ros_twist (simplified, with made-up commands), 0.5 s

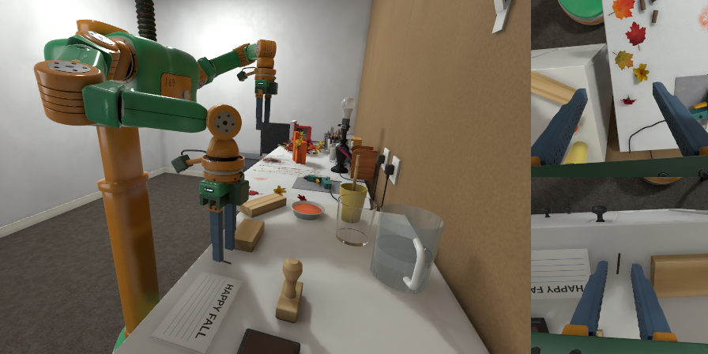R 385 -256 28, -1 -1 -100, 13 99 -1, 28. L 323 185 212, -1 0 -100, 0 100 0, 80. Camera 554 -609 289, -25 92 -30, 96 27 4

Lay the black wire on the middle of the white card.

right_twist: {linear: {x: -0.002, y: 0.001, z: 0.000}, angular: {x: 0.00, y: 0.00, z: 0.00}}
right_gripper: {position: 0.028}
left_twist: {linear: {x: -0.002, y: 0.002, z: 0.002}, angular: {x: 0.00, y: 0.00, z: 0.00}}
left_gripper: {position: 0.080}
